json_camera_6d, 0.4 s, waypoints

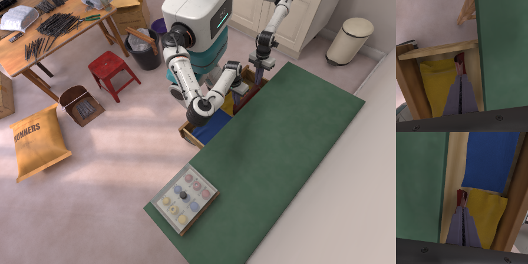R 212 -162 1103, 23 44 87, -70 -54 46, 2. L 339 -285 1151, 9 57 81, 70 54 -46, 2. Base. Camera 1702, -10 -45 -89
{"right": {"position": [0.212, -0.162, 1.103], "rotation": [-0.672, 0.718, -0.181, -0.703, -0.542, 0.461], "gripper": 0.002}, "left": {"position": [0.339, -0.285, 1.151], "rotation": [0.707, -0.614, 0.352, 0.702, 0.543, -0.462], "gripper": 0.002}, "base": [0.000, 0.000, 0.000]}

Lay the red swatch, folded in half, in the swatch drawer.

{"right": {"position": [0.181, -0.171, 1.161], "rotation": [-0.676, 0.715, -0.176, -0.710, -0.568, 0.416], "gripper": 0.003}, "left": {"position": [0.309, -0.295, 1.208], "rotation": [0.702, -0.618, 0.354, 0.710, 0.571, -0.413], "gripper": 0.003}, "base": [0.000, 0.000, 0.000]}
